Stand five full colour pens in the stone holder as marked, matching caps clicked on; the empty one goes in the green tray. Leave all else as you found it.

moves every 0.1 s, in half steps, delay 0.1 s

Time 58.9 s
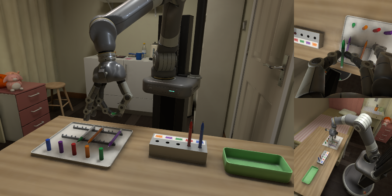C518 R475567412516597481402517505006t500483675i530595676m500513677r470595676e529457483

R549492496466492491500
R551492494466492491500
R554492495467492492500
R555492494465492494500
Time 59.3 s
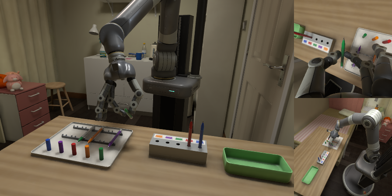C518 R486565410524588458403524494006t500483675i530595676m500513677r470595676e526449497

R555494494465492494500
R554492495465492494500
R555494494465492496500
R557494492466492498500
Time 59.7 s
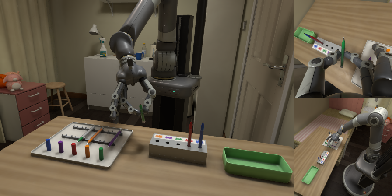C518 R500563408531571436405523480006t500483675i530595676m500513677r470595676e523445507

R558494491466492498500
R557492490464492499500
R556492491464490499500
R557494492466490501500
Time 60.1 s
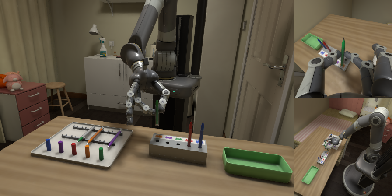C518 R511561406535555424406517470006t500483675i530595676m500513677r470595676e523445508

R556496491466490501500e515516456
R549500488467488502500
R539506486468488501500
R533516480476492501500
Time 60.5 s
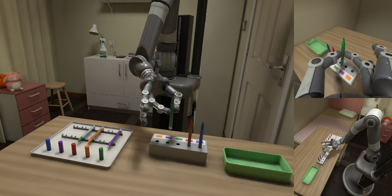C518 R523560403541533415409504458006t500483675i530595676m500513677r470595676e526450495

R529524476483494500500
R520522480487496500500
R509516488492496499500
R504508495
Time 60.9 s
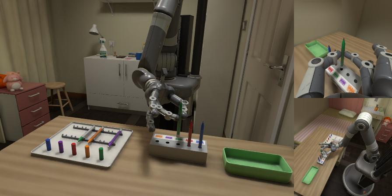C518 R528565398544525413411499455006t500483675i530595676m500513677r470595676e527456484

hold
R502500499
hold
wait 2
R500512500
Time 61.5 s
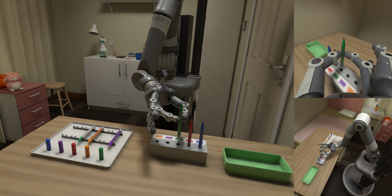C518 R528565398544524414411499454006t500483675i530595676m500513677r470595676e526457483

R500522500501500502500
R500524500
R500518503
R498514501
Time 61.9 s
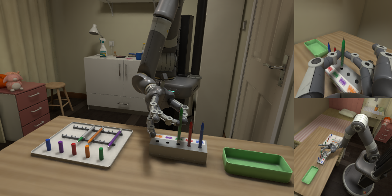C518 R528569398544525414411499454006t500483675i530595676m500513677r470595676e526460478

R500510500
hold
hold
R498512501
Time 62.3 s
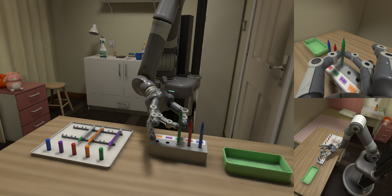C518 R528571398544525414411499454006t500483675i530595676m500513677r470595676e526461477

R498526501
R499532498
R502530499
R500522500
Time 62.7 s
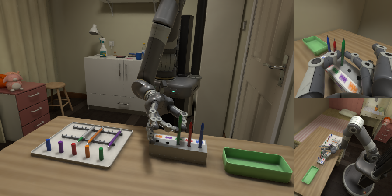C518 R528576398544525414411499454006t500483675i530595676m500513677r470595676e526466471

R498514501
hold
hold
hold
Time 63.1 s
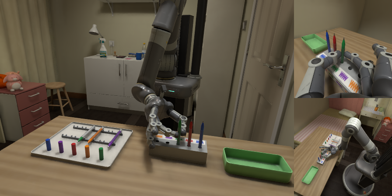C518 R528579398544525414411499454006t500483675i530595676m500513677r470595676e525468470

R500502500t500505498m500492497
Rt500499500m500499500
Rt500498500m500501500
R500502503t500497500m500503500
R500500503
R498496504
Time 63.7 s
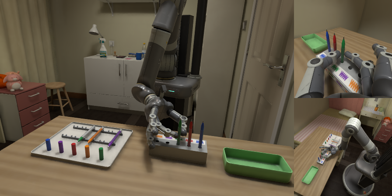C518 R528579398544525414411499454012t500481676i530595676m500515678r470595676e525468469

R494492509503502500500i500510495m500502500r500510495
R489486518504502499500i500519489r500519489
R480478530507504500500i500520488m500502500r500520488
R468474537513506500500i500518488r500518488
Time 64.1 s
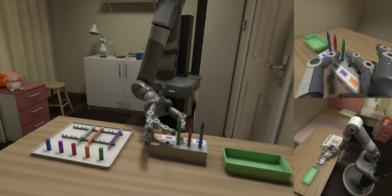C518 R525576403542528414410501456015t500480676i530611667m500518678r470611667e525463475

R466478531520508500500i500511492r500512491
R466486518526510501500i500507494r500508494
R464494509530512503500i500503497r500504496
R462498506532514503500i500505496r500502498
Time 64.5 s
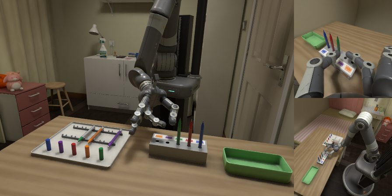C518 R517573408536543417407508464015t500480676i530620661m500518678r470624657e525453489

R458498504532514503500
R455498504534512505500i500504497r500503497
R455500504534512505500i500501499r500503497
R455500504534514505500r500503497
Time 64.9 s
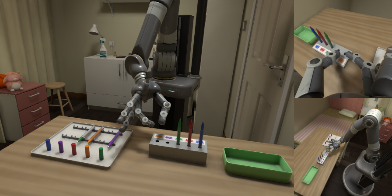C518 R509574409528561426404513474015t500480676i530625656m500518678r470620661e525449498

R454500502534514505500
R454500502532512506500i500502498r500503497
R456500501532512506500r500503497
R456500501533514508500r500503497e520506487
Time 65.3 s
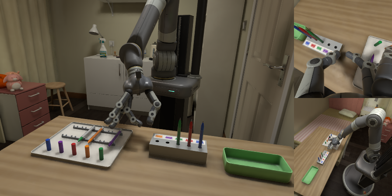C518 R497574410519580443402515489015t500480676i530623659m500518678r470617663e526447503

R457502502533514508500r500504497
R458502501533512508500
R458504501533512508500
R458504501533512508500r500505496
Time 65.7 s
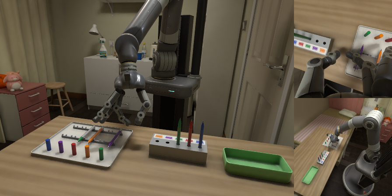C518 R488574411510591460401511501015t500480676i530623659m500518678r470619662e530449498

R460504503533512510500r500505496
R461506502533512510500r500504496
R470506500532512509500
R476510501532512509500r500503497
